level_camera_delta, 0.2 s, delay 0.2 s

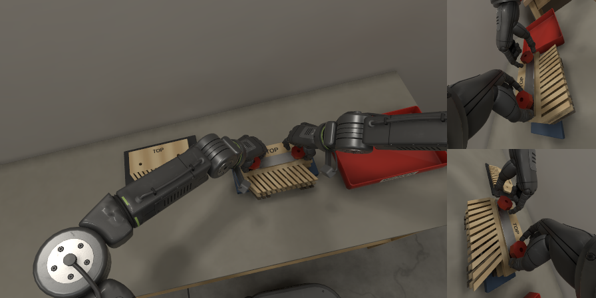R 114 693 312, 1 100 0, -81 1 59, 26, tips 13 13 104, 13 66 105, 5 37 60, -8 35 52, -18 33 47. L 0 693 288, -1 100 -1, -74 -1 -68, 26, tips 12 -13 105, 13 -66 105, 6 -37 60, -8 -34 52, -18 -34 46. Base. Camera 814, -10 90 43, 99 11 0

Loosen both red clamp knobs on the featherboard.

R501499501500595501501t500500500i500499500m500500502r500500502l500500502 L499500501500596499501t500500500i500500500m500500502r500500503l501501503 B500500500
